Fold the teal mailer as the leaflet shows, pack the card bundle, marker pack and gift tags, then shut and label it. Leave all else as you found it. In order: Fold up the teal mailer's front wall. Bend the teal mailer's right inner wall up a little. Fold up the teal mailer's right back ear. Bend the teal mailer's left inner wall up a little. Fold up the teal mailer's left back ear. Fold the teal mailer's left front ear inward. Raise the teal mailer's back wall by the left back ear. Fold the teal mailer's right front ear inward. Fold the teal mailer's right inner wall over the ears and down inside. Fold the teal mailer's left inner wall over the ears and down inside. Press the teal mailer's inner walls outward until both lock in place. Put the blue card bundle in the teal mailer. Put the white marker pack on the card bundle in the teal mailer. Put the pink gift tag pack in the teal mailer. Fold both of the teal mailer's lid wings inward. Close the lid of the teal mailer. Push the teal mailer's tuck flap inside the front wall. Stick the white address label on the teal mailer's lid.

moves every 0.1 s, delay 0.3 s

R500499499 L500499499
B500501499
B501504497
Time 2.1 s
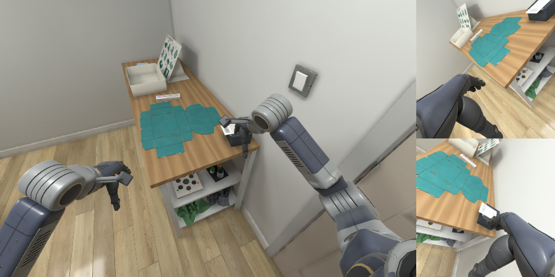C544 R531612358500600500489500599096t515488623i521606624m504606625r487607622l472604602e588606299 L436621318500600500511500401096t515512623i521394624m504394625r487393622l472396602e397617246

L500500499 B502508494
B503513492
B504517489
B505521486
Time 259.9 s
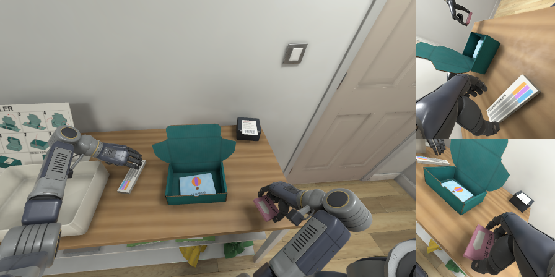C544 R552642314479598497464495593048t516504624i516589626m506545563r490543556l478542551e524633253 L418647359505593537401500514071t515496624i521411625m504410625r488410621l472408608e406611275

R501500500 L502500499
hold
hold
hold
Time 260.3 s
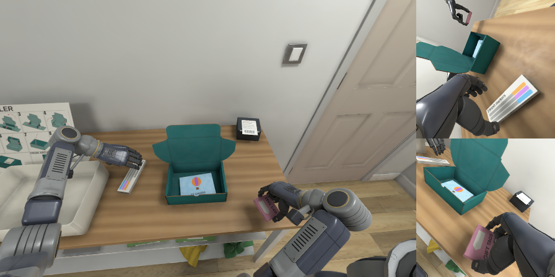C544 R552643314479598497464495593048t516504624i516589626m506545563r490543556l478542551e525633253 L418647359505593537401500514071t515496624i521411625m504410625r488410621l472408608e406611275

Li500499500m500501500
Lt500504500i499495500m500511498r500507500l501502501
Lt500510500i497489500m501534482r500531490l502517503
Lt500514499i495489499m501540463r502548466l506544491
Lt500512498i495490498m502532458r502540450l507551466
Lt500507499i498494499m501513471r502518457l504531452
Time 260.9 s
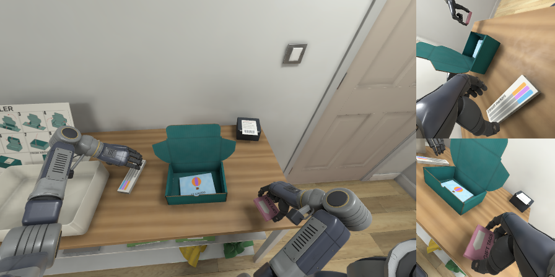C544 R552643314479598497464495593048t516504624i516589626m506545563r490543556l478542551e525633253 L418647359505593537401500514070t515500624i520405626m504425621r488421620l473413610e406611275

Li499497499
Lm500501494l500499485
Lm500500495r500500498
Rt502529497i501472497 L501501499t500492502i499506501l501500496
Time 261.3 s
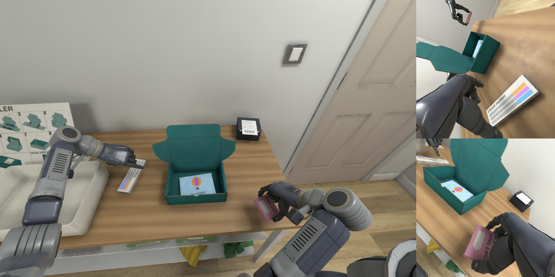C544 R552643314479598497464495593048t516504624i516589626m506545563r490543556l478542551e525633253 L418647359505593537401500514072t515512623i516395624m506456579r490460568l478462566e406611275

Rt502526498i501475498 L500505498t500484501i499512500
Rt502524498i501477498 L500508497t500485501
Rt501522499i501478499 L501509497t500489500
Rt501521499i501479499 L501509497t500498500i501498500
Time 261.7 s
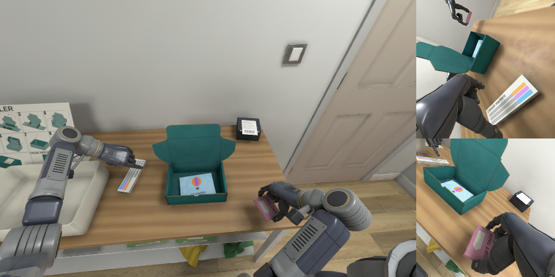C544 R552643314479598497464495593048t516504624i515589626m506545563r490543556l478542551e525633253 L418649358505593537401500514054t515501625i515408627m506456574r490460566l479461560e406611275

Rt501520499i501480499 L501508498t500491500i501508501m500500499r500500499l500500499
Ri501481500 L500508498t500497500i500505500m500501500r501500500l500500499
Rt500519499 L501509498t500491500i500511500m500500498r500500498l500500499
L501509498t500503500i500498500m500500501r500500501l500500501
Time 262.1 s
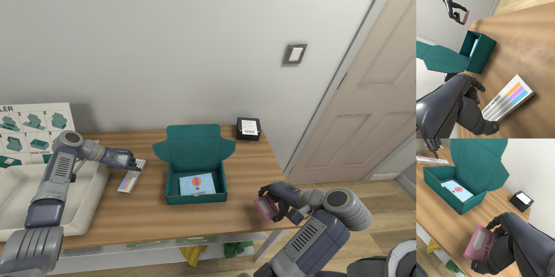C544 R552643314479598497464495593049t516504624i515589626m506545563r490543556l478542551e525633253 L418653358505593537401500514042t515492625i515413626m506456574r490460566l479461559e407613274

L501508498i500497500l500500501
L500508499r500500501
L500509499
Rt500518500 L501509499
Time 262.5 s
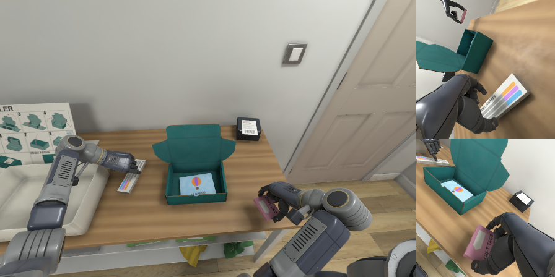C544 R552643314479598497464495593048t516504624i515590626m506545563r490543556l478542551e525633253 L418657357505593537401500514042t515492625i515414626m506456574r490460566l479461560e408614273

L501508499
L501506499
hold
hold
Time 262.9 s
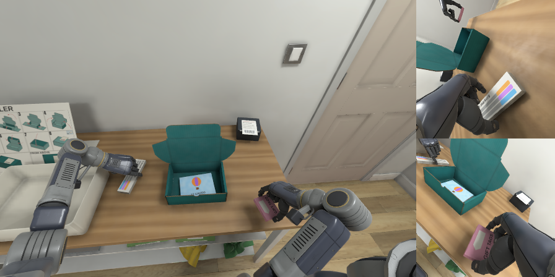C544 R552643314479598497464495593049t516504624i515589626m506545563r490543556l478542551e525633253 L418661357505593537401500514044t515494625i515413626m506456574r490460566l479461560e409615273

Lt500497500i500503500
Lt500489500i500511500
hold
Lt500490500i500511500
Lt500496500i500510500
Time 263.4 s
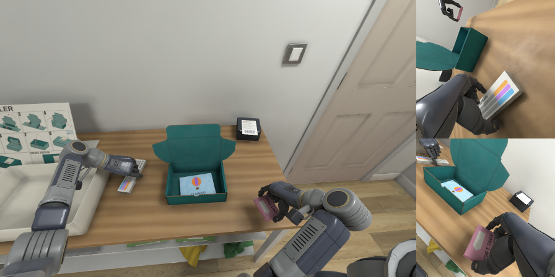C544 R552643314479598497464495593049t516503624i515589626m506545563r490543556l478542551e525633253 L418662357505593537401500514039t515490625i515417626m506456574r490460566l479461560e409615273

Lt500497499i500507499m500500499r500500499l500500499
Lt501490498i502512497m500500497r500500497l501500497
Lt501483497i502516496
Li502514497m500500497r500500497l501499497
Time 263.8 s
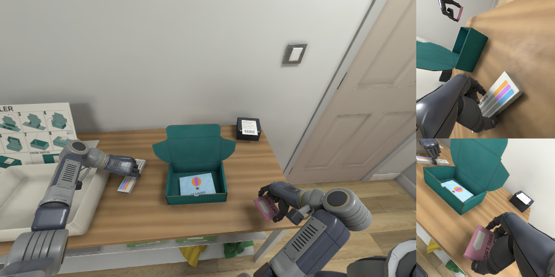C544 R552643314479598497464495593049t516503624i515589626m506545563r490543556l478542551e525633253 L418662357505593537401500514030t515486625i515425626m506456574r490460566l478461559e409615273

Rt499519499 Lt501480497i501517497m500500497r500500497l501500497
Lt501481497m500500497r500500497
Lm500500497r500500497l500500498
hold
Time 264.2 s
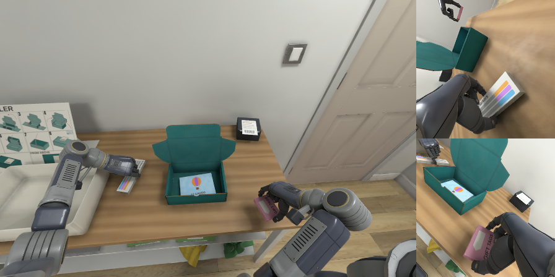C544 R552643314479598497464495593049t515504624i515589626m506545563r490543556l478542551e525633253 L418662357505593537401500514029t515484624i515426625m506456570r490460561l479461555e409615273

Li502518496m500500497r500499497l500499498
hold
L501494499m500500497l500499498
L501488499
L500476499m500499498r499499499l500499499e493493501
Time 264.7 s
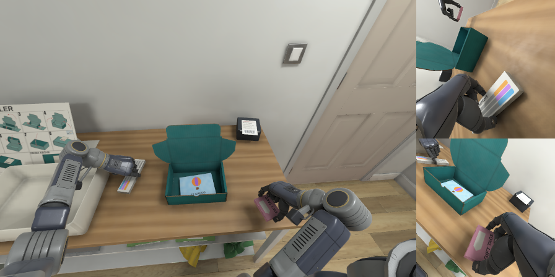C544 R552643314479598497464495593049t514504624i515589626m506545563r490543556l478542551e525633253 L418662357505593537401500514028t515484624i514426625m506456566r490460558l479460553e409615273

L500465499
L501459499
Rt502518500 L501462499r500499499
L501477499
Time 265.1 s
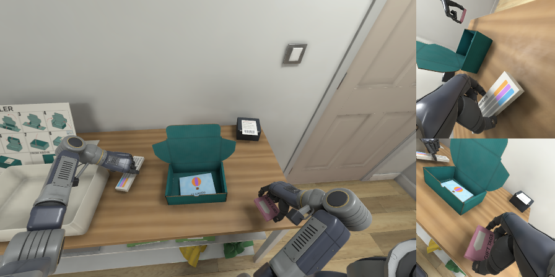C544 R552643314479598497464495593049t514504624i515589626m506545563r490543556l478542551e525633253 L418650357505593537401500514029t515484624i514426625m506455563r490459557l478459551e406613273

hold
L501499499
hold
L498497499500499500500
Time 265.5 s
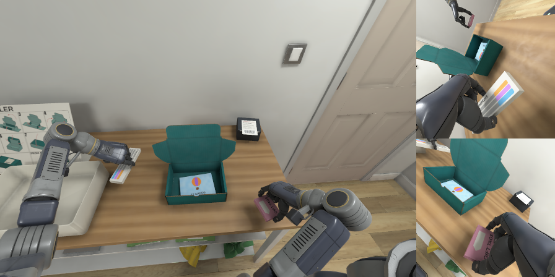C544 R552643314479598497464495593049t515503624i515589626m506545563r490543556l478542551e525633253 L418642357505593537401500514029t515484624i514426625m506455563r490458556l478459551e405611274

L486486495500493500500
L473473490500486500500
L470467485500483500500
L477468482500483500500t500482497i503518496m500500499r500499499
L500477477500483500500e498514478
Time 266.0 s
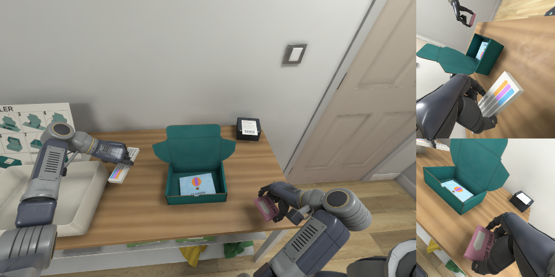C544 R552643314479598497464495593049t515503624i515589626m506545563r490543556l478542551e524633253 L412636355501593537400500503029t515484624i514426625m506455563r490458556l478459551e402611271

L524486473500483500500e509525474
L539493472500483500500e519529475
L543497474500483500500
L544499476500483500500
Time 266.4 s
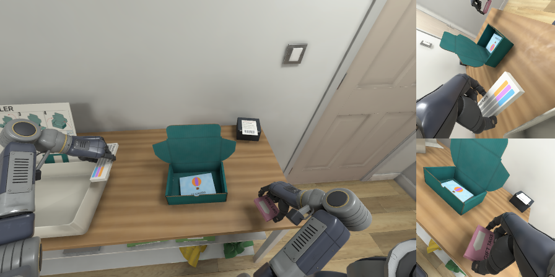C544 R552642314479598497464495593049t515503624i515589626m506545563r490543556l478542551e525633253 L410626346492593536403500477029t515484624i515426626m506455562r490457556l478459551e403616262

L544500478500483500500
L546502483500483500500
L547504489500483500500
L547506497500483500500
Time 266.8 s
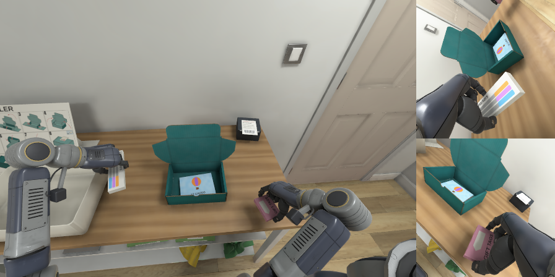C544 R552643314479598497464495593049t515503624i515589626m506545563r490543556l478542551e525633253 L429626335482593533412500452029t515484624i516426626m506455562r490457556l478459551e414628253

L547508504500483500500
L547510508500483500500
L546511510500483500500
L546511511500483499500
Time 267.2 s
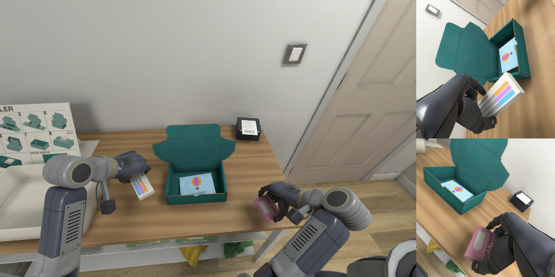C544 R552643314479598497464495593049t515503624i515589626m506545563r490543556l478542551e525633253 L447628333475593528426500433029t515484624i516426626m506455562r490457556l478459551e425633252

L545511511500482499500
L545511511501482500500e513490533
L546511511501483500500
L545511511500483500500
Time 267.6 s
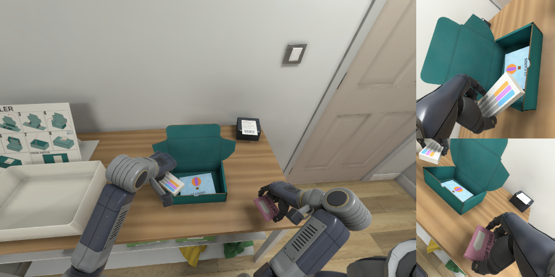C544 R552643314479598497464495593049t515503624i515589626m506545563r490543556l478542551e524633253 L467633338469593520446499416029t515484624i516426626m506455562r490457556l478459551e430632262

L542510510500484500500
L526505505501490499500t502482497
L509501501
L500499499
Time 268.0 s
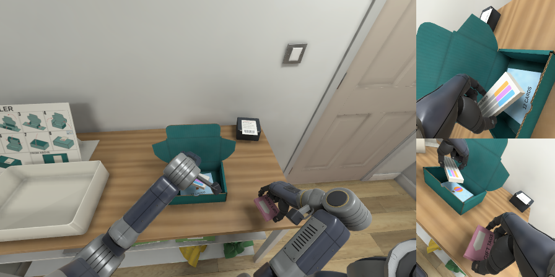C544 R552643314479598497464495593049t515503624i515589626m506545563r490543556l478542551e524633253 L486638343464593511470499405029t514484624i516426626m506455562r490457556l478459551e441626277

hold
hold
hold
L499500499
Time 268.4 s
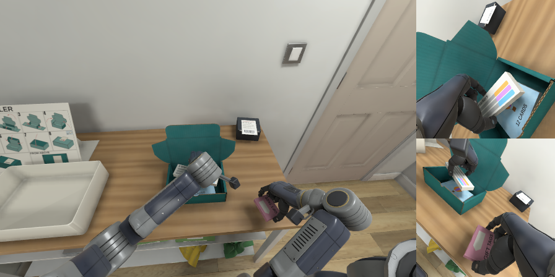C544 R552642314479598497464495593049t515503624i515589626m506545563r490543556l478542551e525633253 L491639344464593509475500403029t515484624i516426625m506455562r490457556l478459551e442625279

hold
hold
hold
L499508505
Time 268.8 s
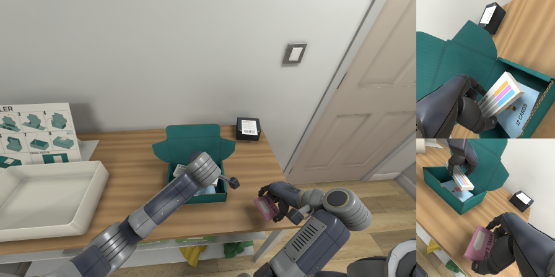C544 R552643314479598497464495593049t515503624i515589626m506545563r490543556l478542551e524633253 L491639344464593509475500403029t515484624i516426625m506455562r490457556l478459551e442625278

L498517511500500501500
L499522508
L500524503
L499522500
